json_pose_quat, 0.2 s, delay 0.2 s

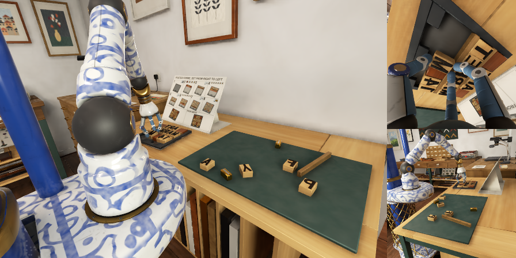R 388 406 47, 17 2 -99, 97 16 17, 35, tips 0 -50 147, 11 7 148, -12 7 148. Base. Camera -40 -371 372, 62 70 -36, 73 -68 -7
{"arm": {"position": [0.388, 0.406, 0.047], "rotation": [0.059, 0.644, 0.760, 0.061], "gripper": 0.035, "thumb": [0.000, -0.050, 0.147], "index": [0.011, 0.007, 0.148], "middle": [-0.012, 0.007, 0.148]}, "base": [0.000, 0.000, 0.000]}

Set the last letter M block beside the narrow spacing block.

{"arm": {"position": [0.392, 0.404, 0.043], "rotation": [0.060, 0.644, 0.760, 0.061], "gripper": 0.021, "thumb": [0.000, -0.045, 0.147], "index": [0.009, 0.002, 0.147], "middle": [-0.011, 0.003, 0.147]}}
